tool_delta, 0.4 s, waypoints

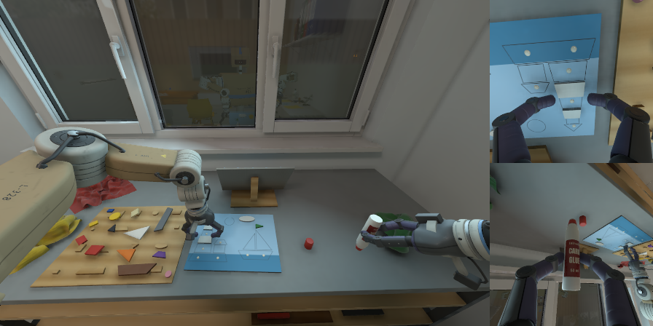R 312 355 254, -34 72 61, -88 -1 -48, 19, tips 0 -17 146, 0 18 146. L -143 528 358, 0 100 6, -100 0 6, 45, tips 0 31 130, 0 -31 131. Base. Head 14 31. Camera 547, 0 53 85, 100 0 0

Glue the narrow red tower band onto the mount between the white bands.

R500500500500499501485t500522490i500469485 L501570460500501542485t500492500i500509500 B500500501
